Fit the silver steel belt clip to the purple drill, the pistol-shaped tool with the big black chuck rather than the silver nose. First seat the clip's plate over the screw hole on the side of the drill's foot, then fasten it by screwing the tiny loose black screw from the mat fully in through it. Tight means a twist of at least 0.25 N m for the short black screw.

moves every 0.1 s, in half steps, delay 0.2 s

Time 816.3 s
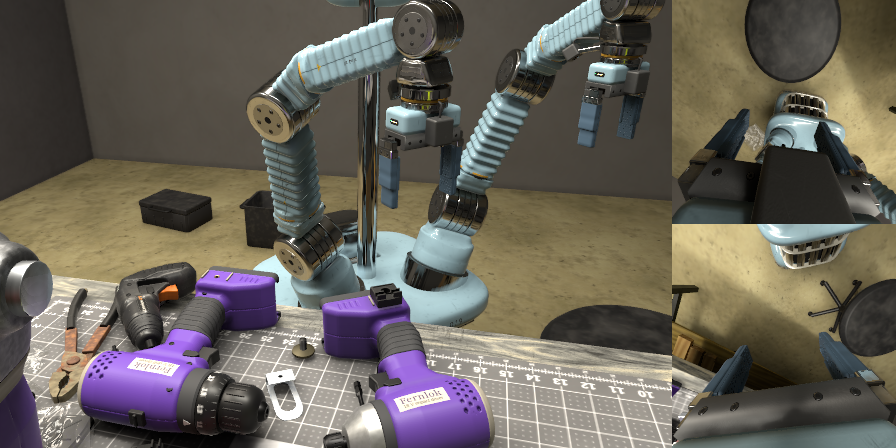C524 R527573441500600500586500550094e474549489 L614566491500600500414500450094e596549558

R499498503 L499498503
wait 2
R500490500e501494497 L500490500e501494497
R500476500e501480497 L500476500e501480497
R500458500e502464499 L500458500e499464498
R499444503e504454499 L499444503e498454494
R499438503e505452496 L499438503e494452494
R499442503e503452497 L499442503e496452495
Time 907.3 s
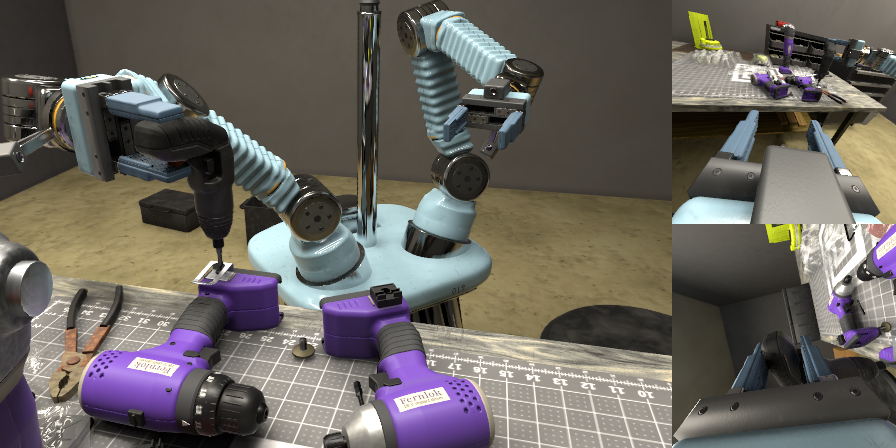C524 R461534373582502443500600504046e427550484 L546552448451516414413500550070e544525570

hold
R499498503
R499500504
R499500504
R501502502
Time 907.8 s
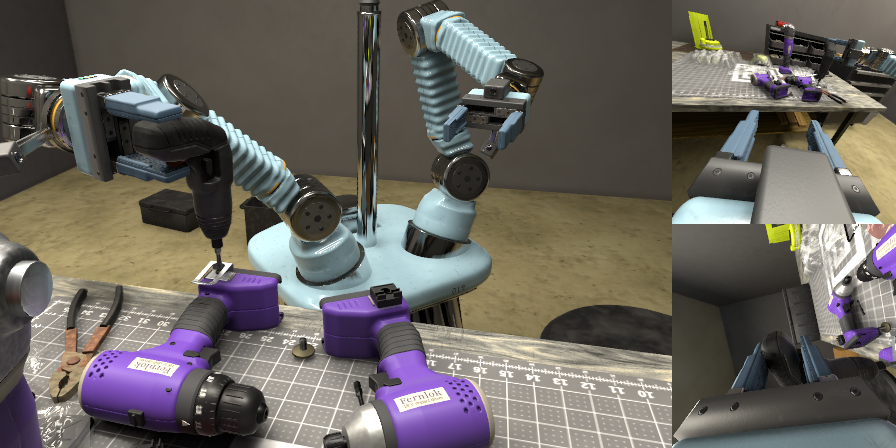C524 R461534373582502443500600504046e427550484 L546552448451516414413500550070e544525570

hold
hold
hold
hold
hold
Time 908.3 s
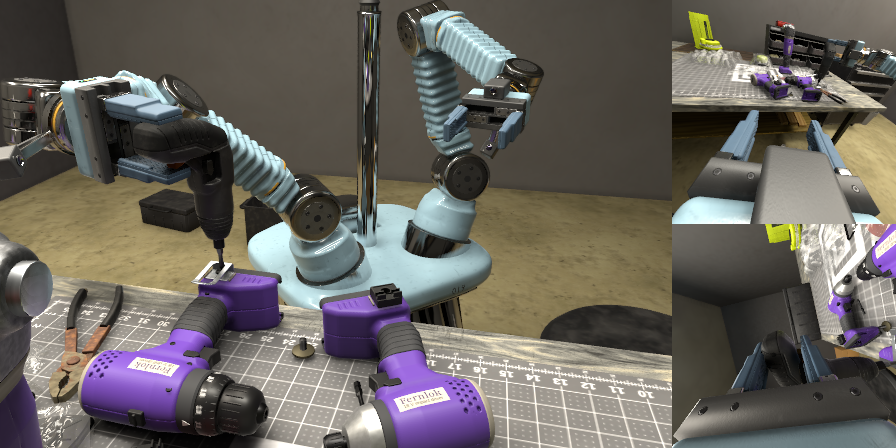C524 R461534373582501443501600504046e427550484 L546552448451516414413500550070e544525570

hold
hold
hold
hold
hold
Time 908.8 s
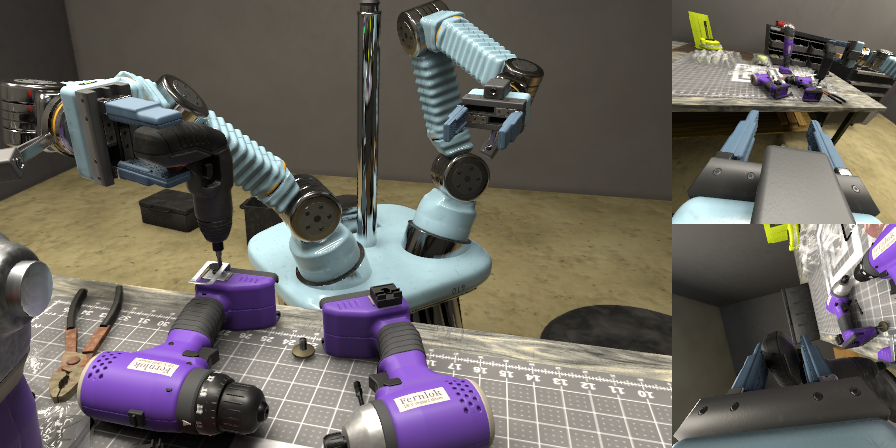C524 R461535373582502443500600505046e427550484 L546552448451516414413500550070e544525570

hold
hold
hold
hold
hold
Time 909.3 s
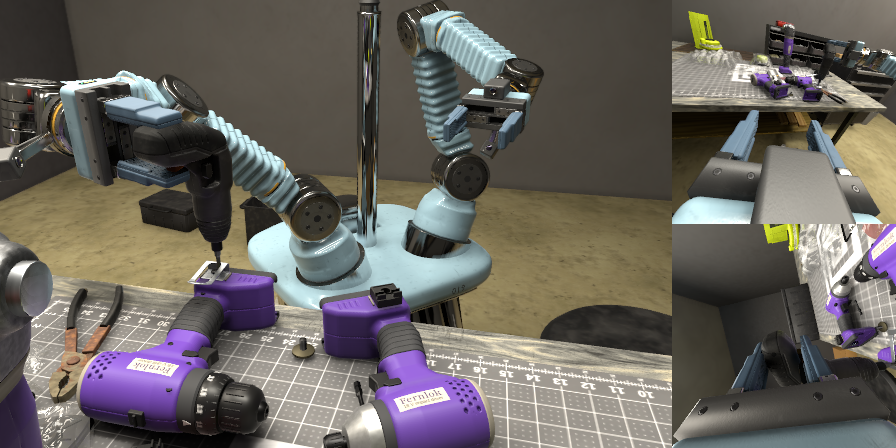C524 R461535373582503443500600505046e427550484 L546552448451516414413500550070e544525570

hold
hold
hold
hold
hold
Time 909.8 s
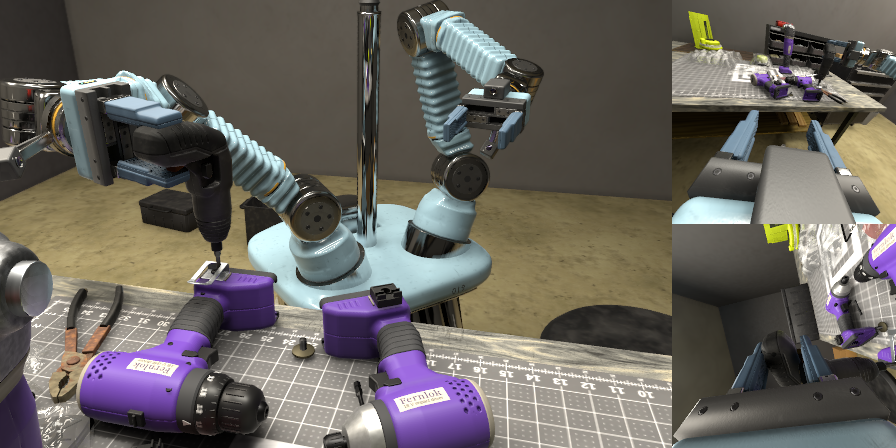C524 R461535373582503443500600505046e427550484 L546552448451516414413500550070e544525570

hold
hold
hold
hold
hold
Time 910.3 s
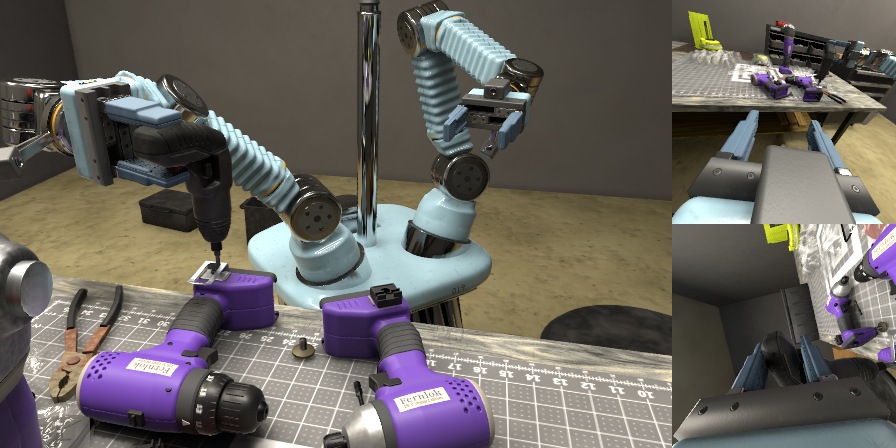C524 R461535373582503443500600505046e427550484 L546552448451516414413500550070e544525570

hold
hold
hold
hold
hold
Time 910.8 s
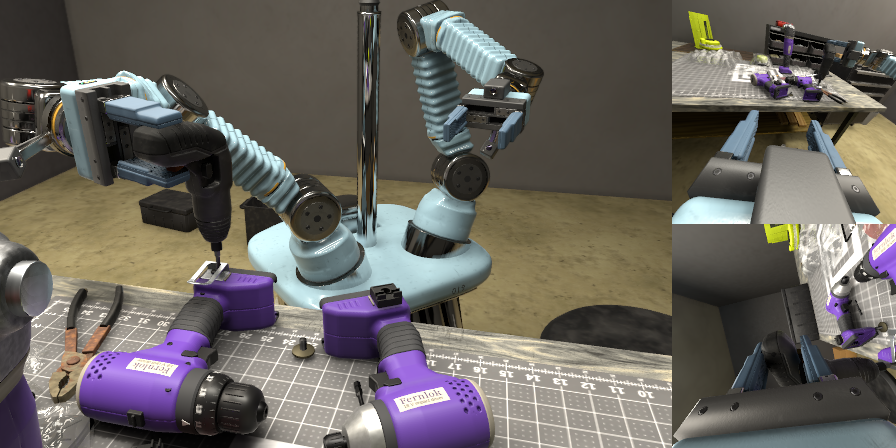C524 R461535373582503443500600504046e427550484 L546552448451516414413500550070e544525570

hold
hold
hold
hold
hold
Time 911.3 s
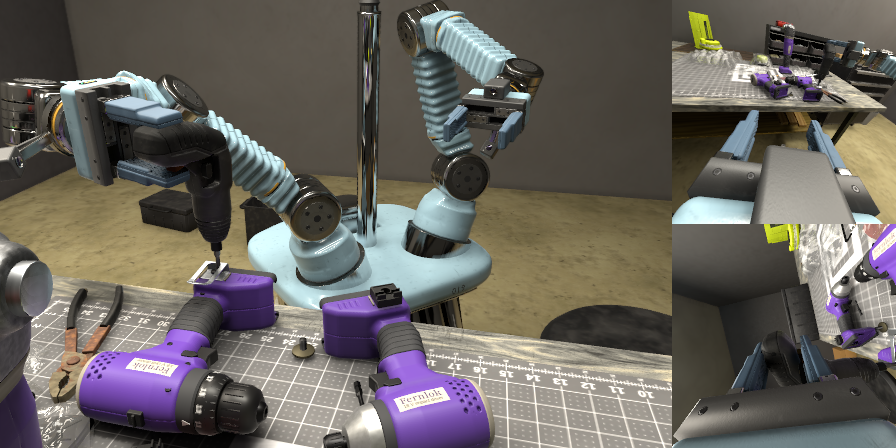C524 R461535373582503443500600504046e427550484 L546552448451516414413500550070e544525570

hold
hold
hold
hold
hold
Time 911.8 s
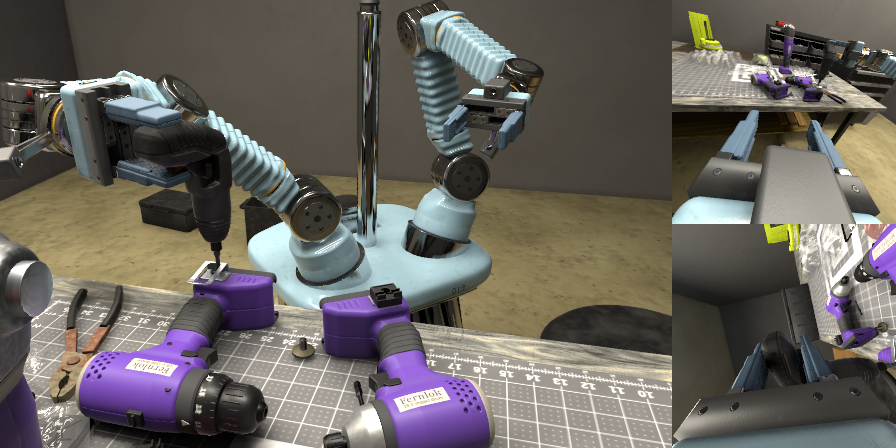C524 R461535373582503443500600504046e427550484 L546552448451516414413500550070e544525570

hold
hold
hold
hold
hold
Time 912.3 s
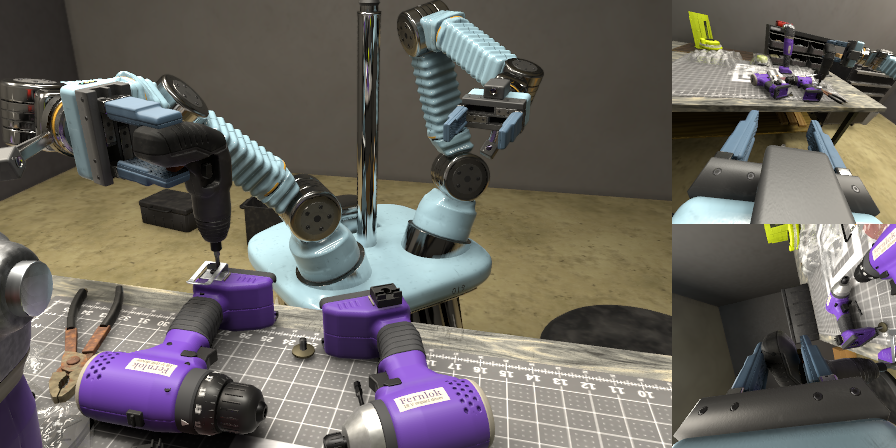C524 R461535373582503443500600504046e427550484 L546552448451516414413500550070e544525570

hold
R501492504
R501488504
R501486504
R501486502
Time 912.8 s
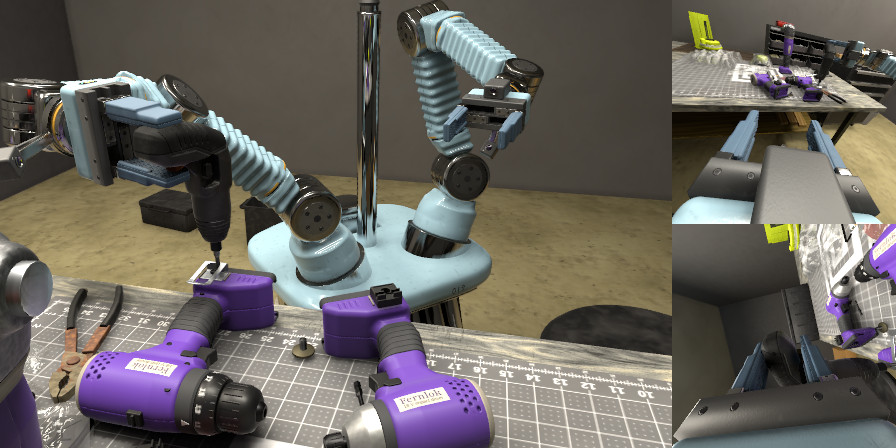C524 R461535373582502443500600504046e427550484 L546552448451516414413500550070e544525570

hold
hold
hold
hold
R501494504
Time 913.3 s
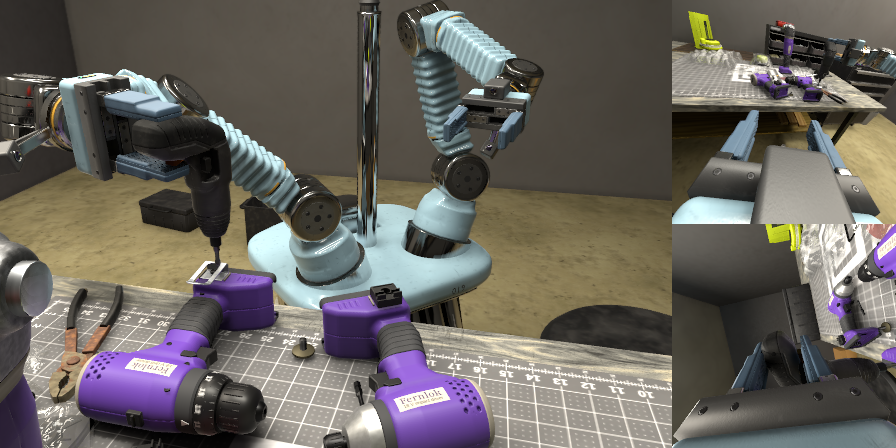C524 R461533373582502443500600504046e427550483 L546552448451516414413500549070e544525570

hold
hold
hold
hold
hold
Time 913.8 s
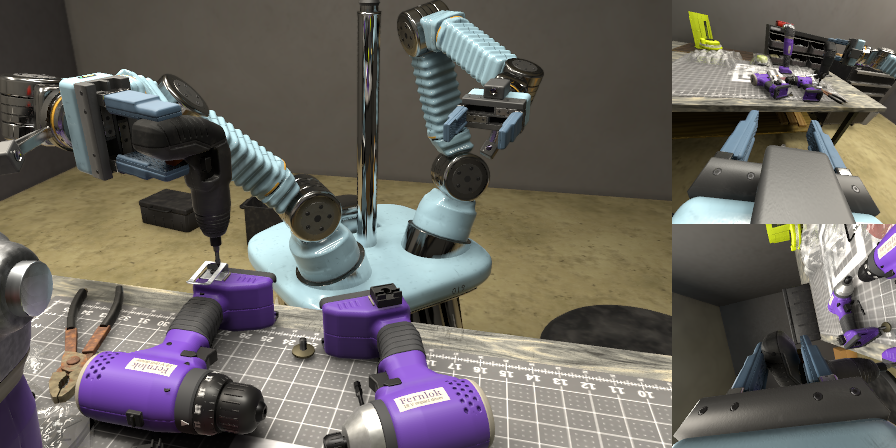C524 R461533373582502443500600504046e427550483 L546552448451516414413500550070e544525570

hold
hold
hold
hold
hold
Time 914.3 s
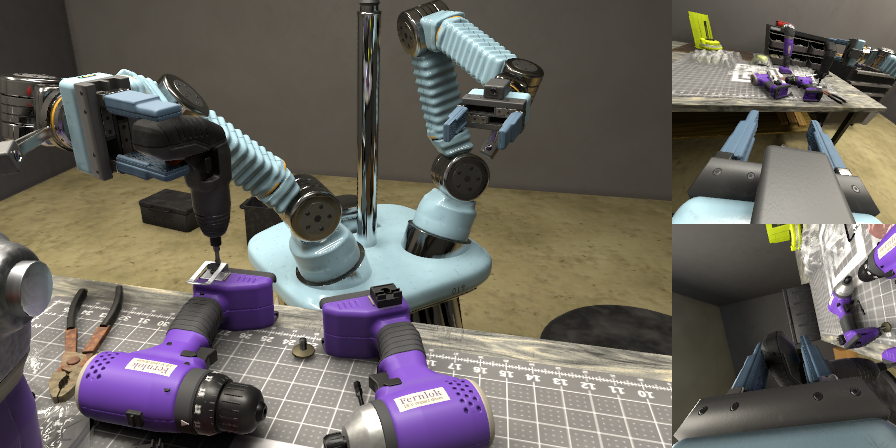C524 R461533373582502443500600504046e427550483 L546552448451516414413500550070e544525570

hold
hold
hold
hold
hold
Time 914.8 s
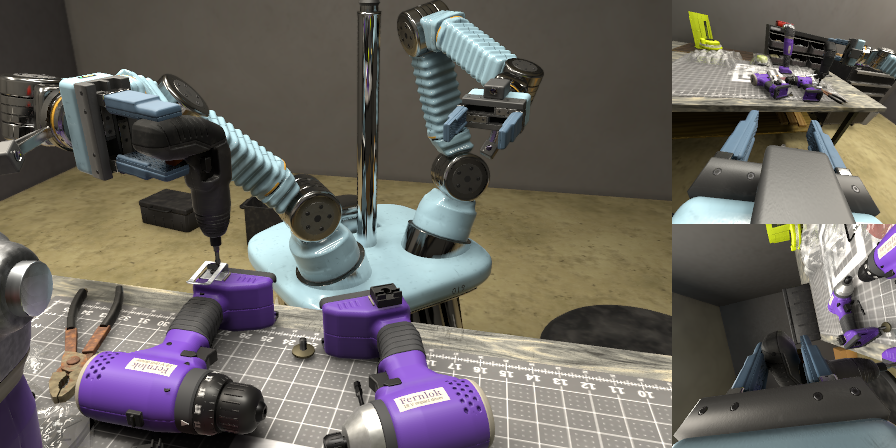C524 R461533373582502443500600504046e427550483 L546552448451516414413500550070e544525570

hold
hold
hold
hold
hold
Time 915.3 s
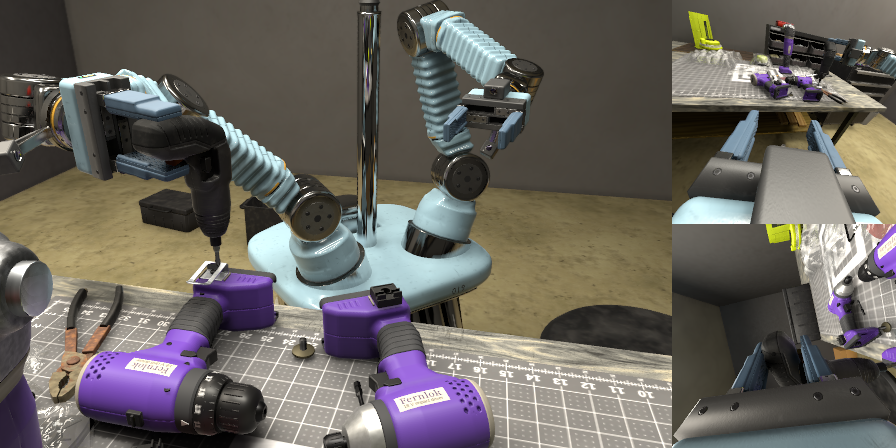C524 R461533373582502443500600504046e427550483 L546552448451516414413500550070e544525570

hold
hold
hold
hold
hold
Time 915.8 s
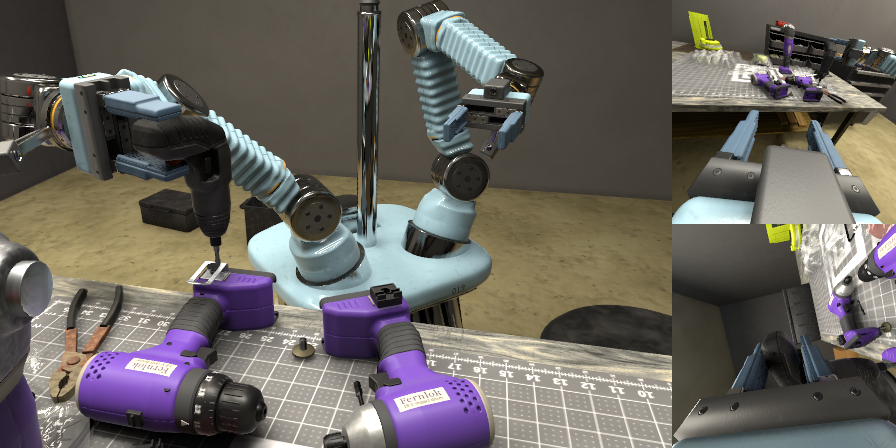C524 R461533373582502443500600504046e427550483 L546552448451516414413500550070e544525570

hold
hold
hold
hold
hold
